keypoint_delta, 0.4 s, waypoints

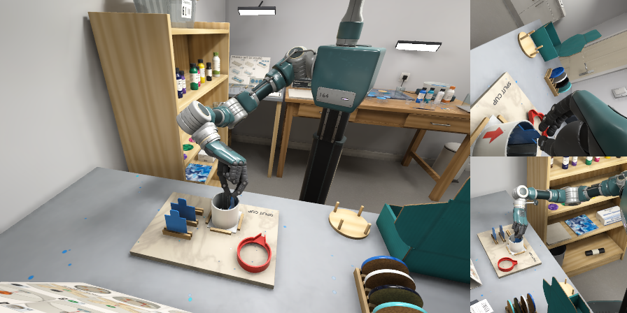R 3 376 457, 1 89 -46, 96 -13 -23, 4, tips 15 37 124, 23 55 126, 6 56 125, -10 43 56, -22 42 51. Base. Camera 1363, 2 50 86, 100 -3 0

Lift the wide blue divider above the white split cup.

R491490495459503520474500495t500495500i500507500m500506500r500497508l501498506 B500500500
